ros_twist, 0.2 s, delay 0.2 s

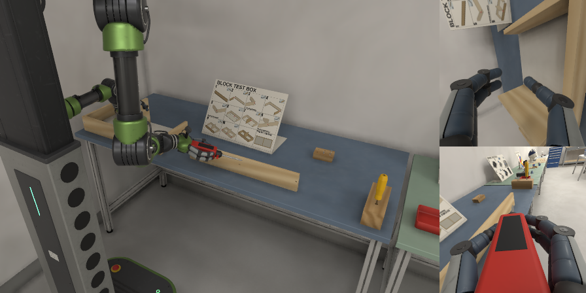R 409 -281 168, 38 -88 -29, -92 -38 -4, 35, tips 0 -26 144, 12 26 146, -12 26 146. L 536 192 180, 83 -14 -53, -50 23 -84, 36, tips 0 27 146, 12 -26 146, -12 -26 147. Base. Camera -629 -934 905, 74 44 -50, 51 -86 -1

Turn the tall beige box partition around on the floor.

right_twist: {linear: {x: 0.000, y: 0.000, z: 0.000}, angular: {x: 0.00, y: 0.02, z: -0.01}}
right_gripper: {position: 0.020}
right_thumb: {thumb_x: 0.000, thumb_y: 0.000, thumb_z: 0.000}
right_index: {index_x: 0.000, index_y: 0.000, index_z: 0.000}
right_middle: {middle_x: 0.000, middle_y: 0.000, middle_z: 0.000}
left_twist: {linear: {x: -0.062, y: 0.105, z: -0.028}, angular: {x: 0.73, y: 0.43, z: -0.89}}
left_gripper: {position: 0.036}
left_thumb: {thumb_x: 0.000, thumb_y: 0.000, thumb_z: 0.000}
left_index: {index_x: 0.000, index_y: 0.000, index_z: 0.000}
left_middle: {middle_x: 0.000, middle_y: 0.000, middle_z: 0.000}
cmd_vel: {linear: {x: 0.000, y: 0.000}, angular: {z: 0.00}}
